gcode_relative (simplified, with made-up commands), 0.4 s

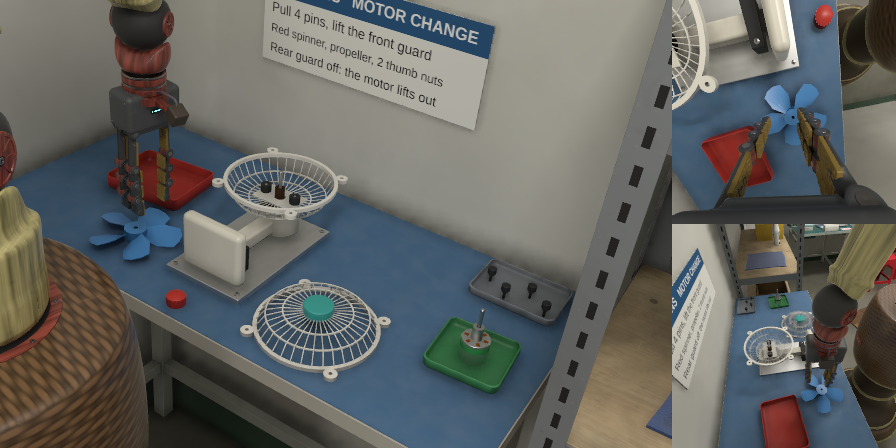R 411 238 882, 0 0 -100, -100 -3 0, 43. Base. Camera -215 -705 1565, 63 56 -54, 70 -71 9

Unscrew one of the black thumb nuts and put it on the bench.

G91 G1 X63.0 Y-35.3 Z54.2 A-0.2 B-0.2 C-13.9 S25.5
